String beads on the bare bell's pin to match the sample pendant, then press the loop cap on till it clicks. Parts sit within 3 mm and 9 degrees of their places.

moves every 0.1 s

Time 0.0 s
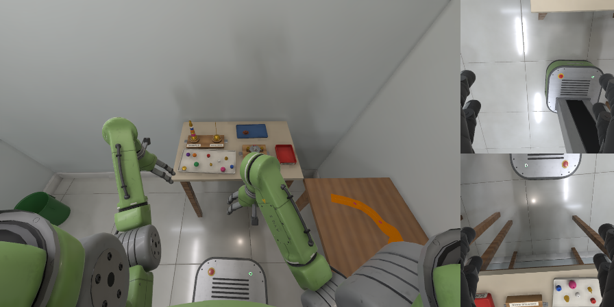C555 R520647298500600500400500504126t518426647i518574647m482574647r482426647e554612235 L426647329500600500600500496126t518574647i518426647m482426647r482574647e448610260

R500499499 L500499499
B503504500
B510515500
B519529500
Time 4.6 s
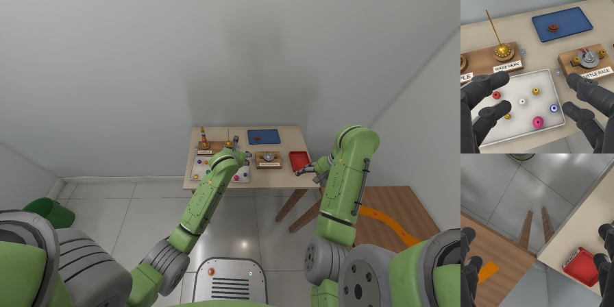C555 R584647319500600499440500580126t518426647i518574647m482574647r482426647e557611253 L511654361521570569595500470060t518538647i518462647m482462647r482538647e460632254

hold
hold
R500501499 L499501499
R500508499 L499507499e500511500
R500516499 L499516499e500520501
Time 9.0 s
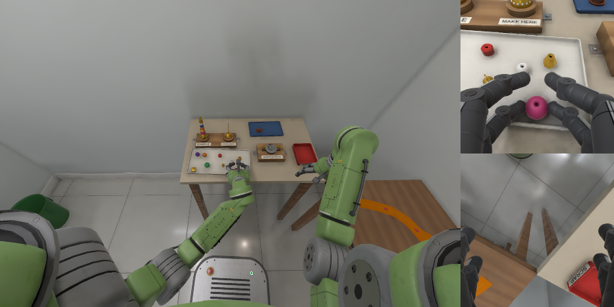C555 R584648319499600499440500580126t518426647i518574647m482574647r482426647e558612253 L511677358497557582600501503014t518515646i518485646m482481647r482519646e460639250

Lt500500499m500505498
hold
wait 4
L499488499
L499476500
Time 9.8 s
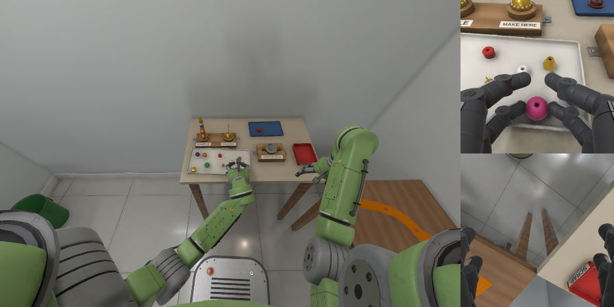C555 R584648319499600499440500580126t518426647i518574647m482574647r482426647e558612253 L510673357497557582600501503013t518515645i518485645m482481646r482519646e460639249

L498464506500501500500
L497457513500503500500
L495456524500505500500
L493460532500507500500
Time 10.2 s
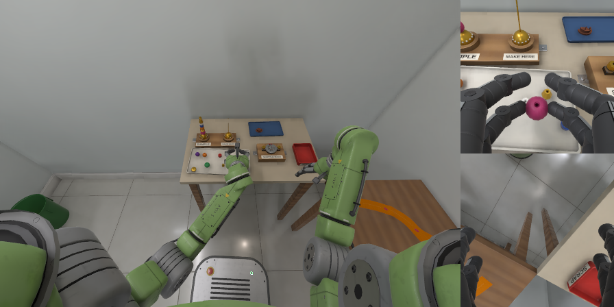C555 R584648319499600499440500580126t518426647i518574647m482574647r482426647e558612253 L509656366502557582600501497013t518515645i518485645m482481646r482519646e461636253

L491463538500509500500
L491464540500511500500
L491464540500511499500
L491466540501510499500
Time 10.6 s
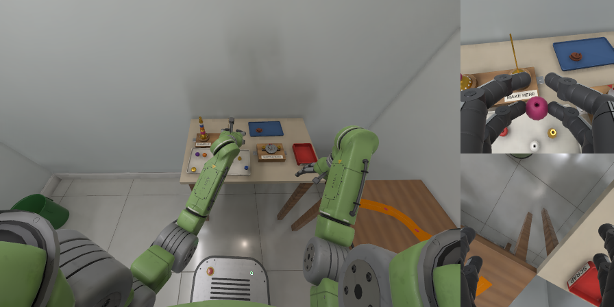C555 R584648319499600499440500580126t518426647i518574647m482574647r482426647e558612253 L506641383515558580598500482013t518515645i518485645m482481646r482519646e465631265

L490471543501510500500
L490477545500509500500
L490488546500507500500
L490498544500504500500
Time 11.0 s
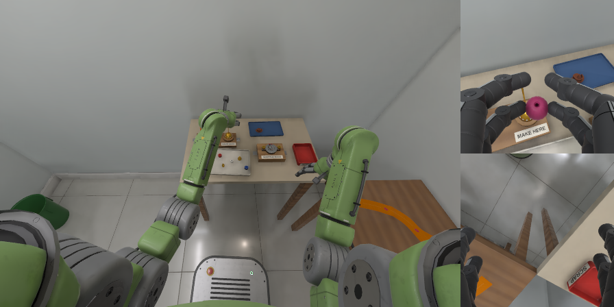C555 R584648319500600500440500580126t518426647i518574647m482574647r482426647e558612252 L502634403524557578595500470013t518515645i518485645m482481646r482519646e466623282

L492503534500502500500
L494504522
L497503510
hold
